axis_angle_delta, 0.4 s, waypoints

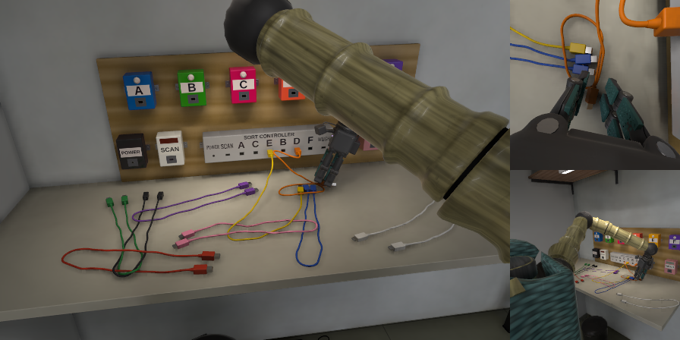R 250 -919 34, 36 8 -93, -13 -98 -14, 31. Base. Camera 386 39 527, 6 -89 -44, -100 -6 -3

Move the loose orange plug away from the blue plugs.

position: 0.0 0.5 0.4; rotation: -0.30 0.84 0.45 0.1
base: 0.0 0.0 0.0
